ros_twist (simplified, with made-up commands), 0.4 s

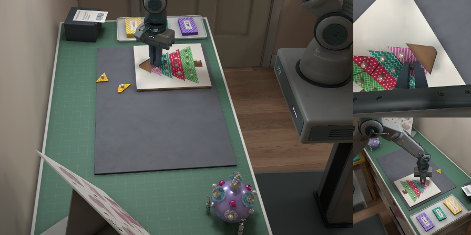R 557 -133 34, 0 0 -100, 87 -49 0, 9. Camera 600 1119 924, -7 -74 -67, -100 7 3

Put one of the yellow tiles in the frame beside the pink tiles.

twist: {linear: {x: 0.000, y: 0.000, z: 0.004}, angular: {x: 0.00, y: 0.00, z: 0.02}}
gripper: {position: 0.020}
